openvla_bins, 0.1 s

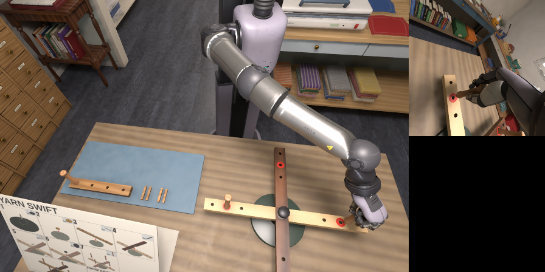R 393 204 560, 4 56 83, 49 71 -50, 9, tips 13 27 105, 20 48 105, 6 49 106, -9 34 54. Base. Camera 756, -5 -56 -83

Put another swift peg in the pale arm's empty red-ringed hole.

128 130 131 129 127 129 0 128 128 128 128 128 128 128 128 128 128 128 128 128 128 128
